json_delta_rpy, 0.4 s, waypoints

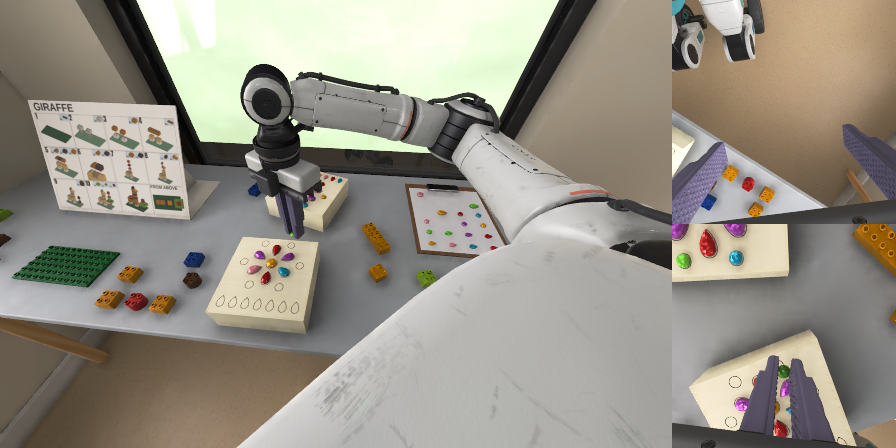R 447 -176 112, 0 0 -100, -95 -30 0, 13. L 344 290 299, 0 0 -100, 0 100 0, 128. Base. Head -37 46. Camera 134 -49 465, 55 -42 -72, -61 -80 0

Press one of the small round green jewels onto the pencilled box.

{"right": {"position": {"x": 3.8, "y": 9.6, "z": -9.4}, "rotation": {"roll": 0.4, "pitch": -0.3, "yaw": 0.0}, "grip": 0.00}, "left": {"position": {"x": 0.0, "y": -0.1, "z": -0.5}}, "head": {"pan": 0.1, "tilt": 0.0}}
